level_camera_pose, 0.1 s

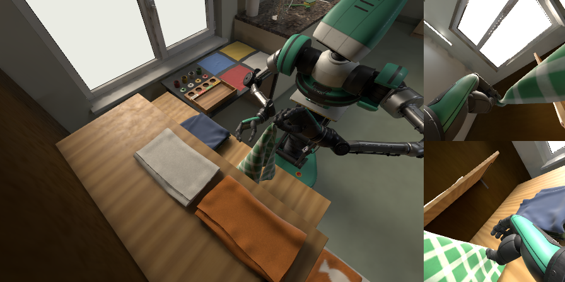R 120 760 549, -21 21 -96, -98 -1 21, 32, tips 15 23 124, 21 70 125, 4 70 125, -12 70 121, -28 72 109. L 175 471 394, -91 -27 -31, 23 28 -93, 0, tips 13 -53 121, 22 -53 127, 4 -51 128, -12 -47 122, -28 -49 109. Base. Camera 949, -5 81 58, 100 6 0
R530690387479521404402499521032t500500500i500500500m500500500r500500500l500500500 L544618349409473469523528407000t500500500i500500500m500500500r500500500l500500500 B500500500

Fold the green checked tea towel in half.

Rm500501500 L544618348410469469521530407000t508469478i496529486m502516490l500499500
